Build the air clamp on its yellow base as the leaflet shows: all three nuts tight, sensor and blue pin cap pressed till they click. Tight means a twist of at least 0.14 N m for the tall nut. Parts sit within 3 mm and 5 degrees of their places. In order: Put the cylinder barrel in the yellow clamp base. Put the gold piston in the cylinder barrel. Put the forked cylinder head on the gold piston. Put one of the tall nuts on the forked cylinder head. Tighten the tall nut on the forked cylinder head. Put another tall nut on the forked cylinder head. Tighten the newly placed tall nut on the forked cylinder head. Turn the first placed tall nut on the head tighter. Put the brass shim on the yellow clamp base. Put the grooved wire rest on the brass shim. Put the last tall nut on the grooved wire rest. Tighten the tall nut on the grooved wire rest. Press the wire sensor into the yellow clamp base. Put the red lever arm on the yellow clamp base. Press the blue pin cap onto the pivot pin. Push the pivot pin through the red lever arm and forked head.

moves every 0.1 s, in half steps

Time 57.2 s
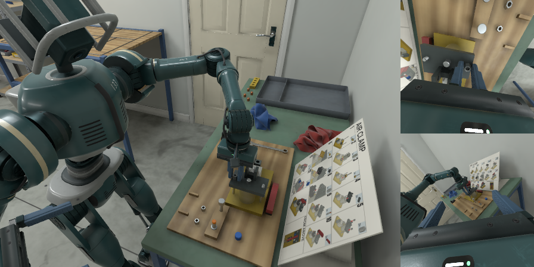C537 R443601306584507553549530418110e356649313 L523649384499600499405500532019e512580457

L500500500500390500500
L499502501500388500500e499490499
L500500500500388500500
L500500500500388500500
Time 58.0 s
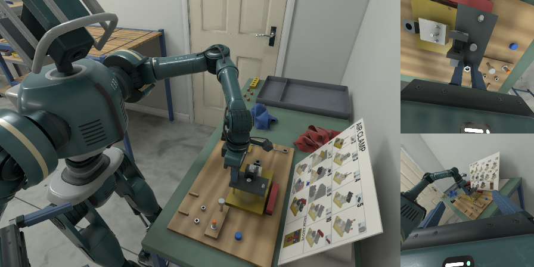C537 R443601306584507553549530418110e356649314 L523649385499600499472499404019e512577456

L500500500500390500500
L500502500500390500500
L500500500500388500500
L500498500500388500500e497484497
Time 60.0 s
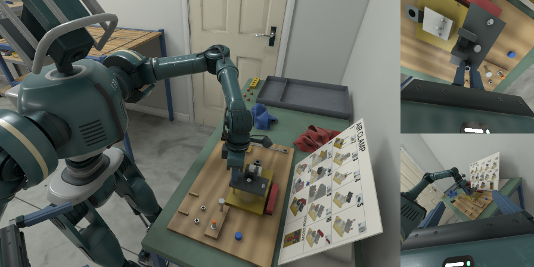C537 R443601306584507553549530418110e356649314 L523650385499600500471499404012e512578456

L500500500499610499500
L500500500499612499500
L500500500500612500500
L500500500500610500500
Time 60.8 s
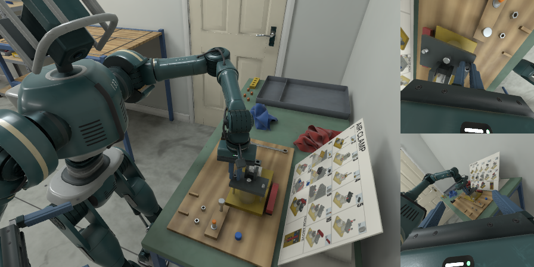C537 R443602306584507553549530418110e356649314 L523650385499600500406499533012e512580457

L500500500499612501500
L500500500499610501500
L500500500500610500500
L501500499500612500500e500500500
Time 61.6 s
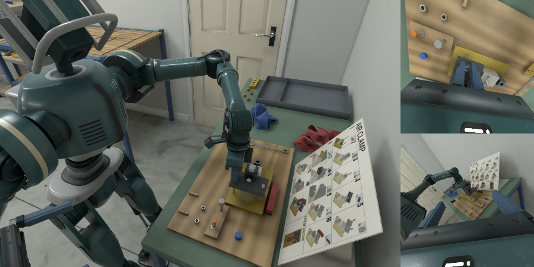C537 R443601306584507553549530418110e356649314 L523650385499600500536501593012e512582457

L501500499499612499500
L501500499500612500500e500498497
L501500499500604500500
L501500499500566500500
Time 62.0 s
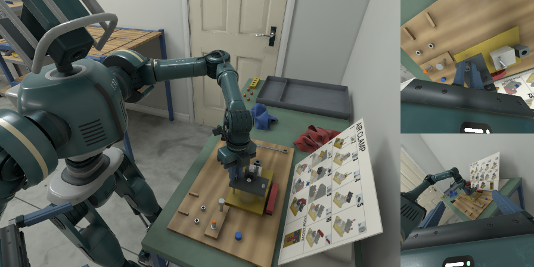C537 R443601306584507553549530418110e356649314 L523650385499600500590501543012e512583457

L501500499500526500500
hold
hold
L501500499500498500510
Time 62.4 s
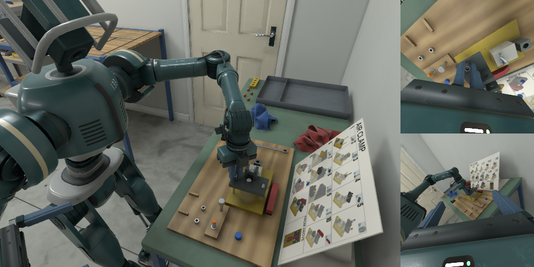C537 R443601306584507553549530418110e356649314 L523650385499600500592501538013e512583457

L501500499500498500507
hold
hold
L499500501500494500500
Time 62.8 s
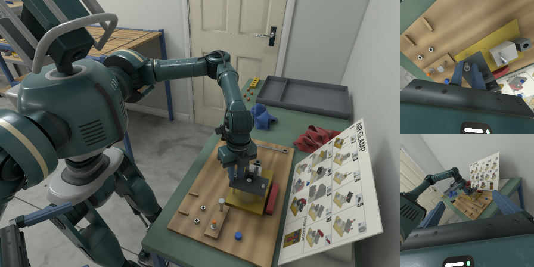C537 R443601306584507553549530418110e356649314 L523650384499600500592501539019e512583457

L499500501500458500500
L500500500500418500500
L500500500500398500500
L500500500500396500500e500496500
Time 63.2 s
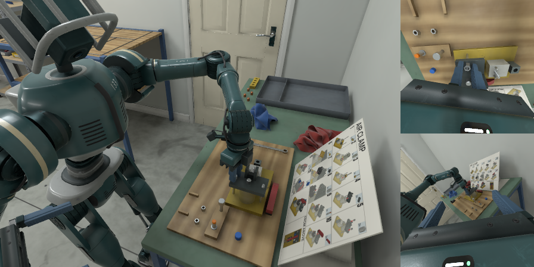C537 R443601306584507553549530418110e356649314 L523650385499600500556501583019e512583457

L500500500500396500500
L500500500500396500500
L500500500500394500500e499490501
L500500500500394500500
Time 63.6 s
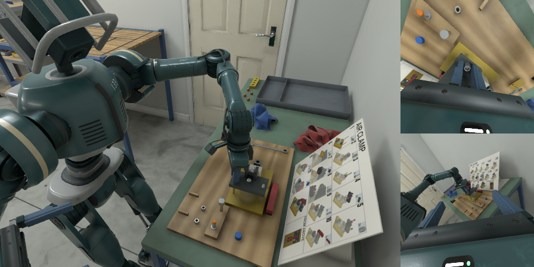C537 R443602306584507553549530418110e356649314 L523650385499600499484500599019e512582457

L500500500500396500500
L500500500500396500500
L500500500500394500500
L500500500500394500500
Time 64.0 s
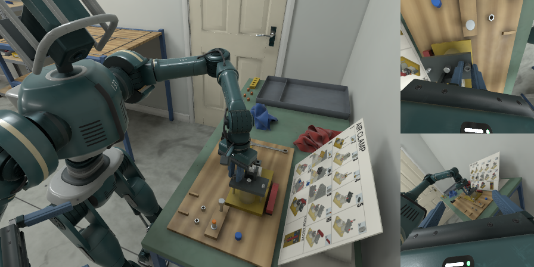C537 R443601306584507553549530418110e356649313 L523650384499600499420500560019e512581457

L500500500500396500500e500494497
L500500500500396500500
L500500500500394500500
L500500500500394500500
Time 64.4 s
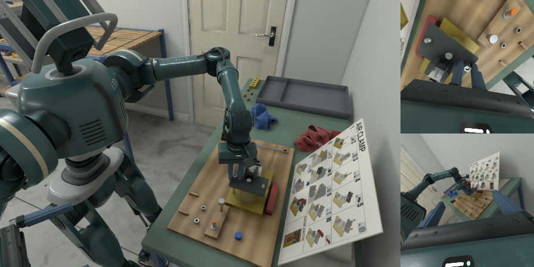C537 R443602306584507553549530418110e356649314 L523650385499600499401499488019e512580457

L500500500500396500500e499488499
L500500500500396500500
L500500500500394500500
L500500500500394500500
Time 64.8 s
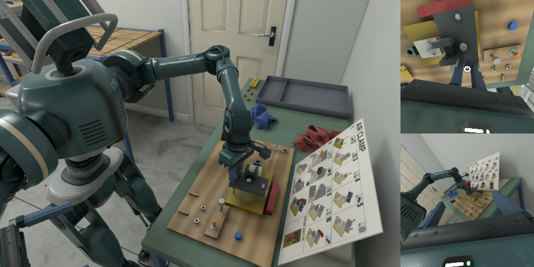C537 R443601306584507553549530418110e356649314 L523650384499600499436499423019e512578457

L500500500500396500500
L500500500500402500500
L500500500501436501500
hold
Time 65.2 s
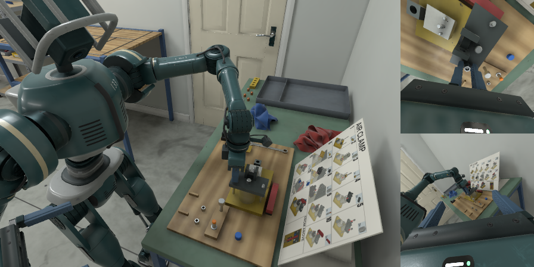C537 R443601306584507553549530418110e356649314 L523650385499600499487499401019e512578457

hold
L500500500500500500481
hold
hold
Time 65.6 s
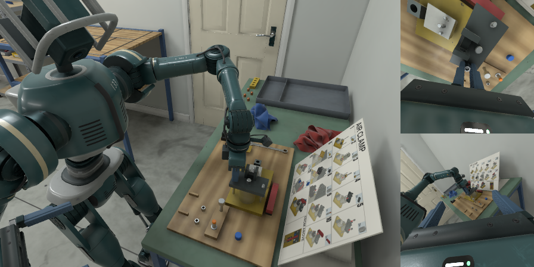C537 R443601306584507553549530418110e356649314 L523650384499600499488499401012e512578456

hold
L500500500500508500500
L500500500500546500500e500498500
L500500500500586500500
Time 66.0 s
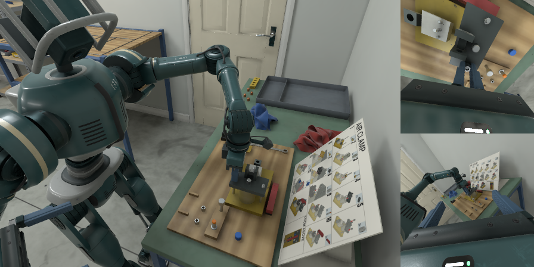C537 R443601306584507553549530418110e356649314 L523650384499600500466499406012e512578456

L500500500499608499500
L500500500499610499500
L500500500500612500500
L500500500500612500500e500502500
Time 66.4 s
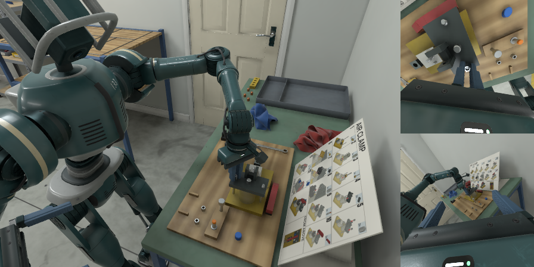C537 R443602306584507553549530418110e356649314 L523650384499600499409499459012e512579457

L500500500500612500500
L501500501500612500500
L501500501500612500500
L501500501500610500500
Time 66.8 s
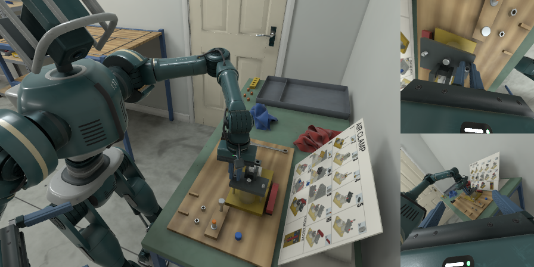C537 R443601306584507553549530418110e356649314 L523650384499600500407499538012e512580457

L501500501500610500500
L501500501500612500500e500500500
L501500501500612500500
L503500500500612500500
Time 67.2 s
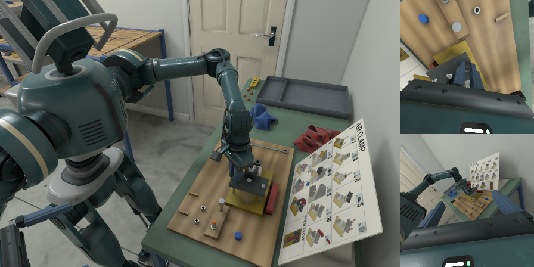C537 R443601306584507553549530418110e356649314 L523650385499600500463500593012e512581457

L503500500500612500500
L503500500499612501500
L503500500499612501500
L501500499499604499500e500498500
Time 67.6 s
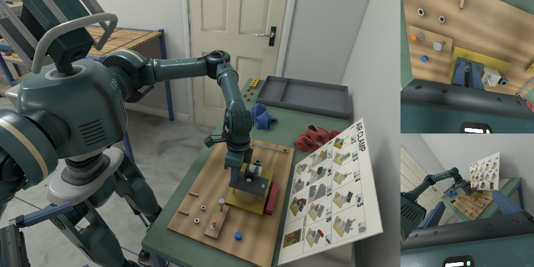C537 R443601306584507553549530418110e356649314 L523650385498600500542501591012e512583457

L501500499499566499500
hold
L501500499500504500500
hold
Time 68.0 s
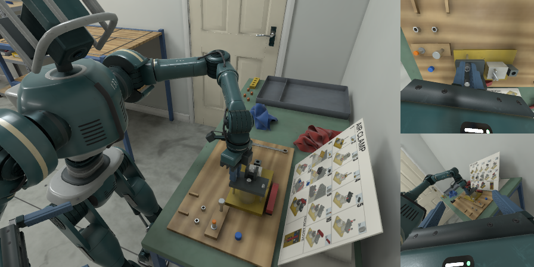C537 R443601306584507553549530418110e356649314 L523650385499600500559501581012e512582457

hold
L501500499500500500510
L501500499500500500507
hold
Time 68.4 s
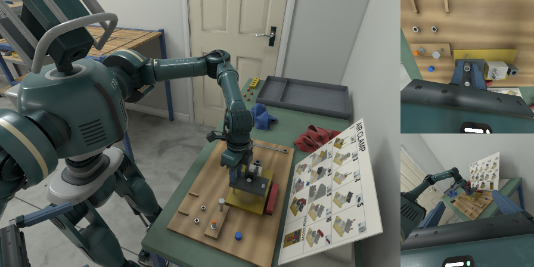C537 R443601306584507553549530418110e356649314 L523650385499600499559501581019e512582457

hold
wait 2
L496478496500494500500
L488460489500484500500
L465458473500458500500
